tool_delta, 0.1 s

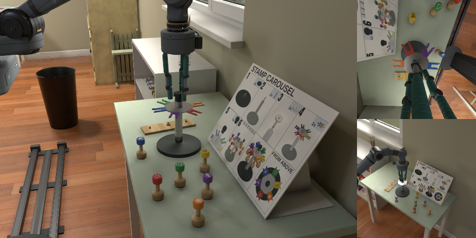R -4 383 1015, 0 100 -1, -39 -1 -92, 37. Camera 570, 0 42 91, 100 1 0

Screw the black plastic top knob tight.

R500500500500500445500
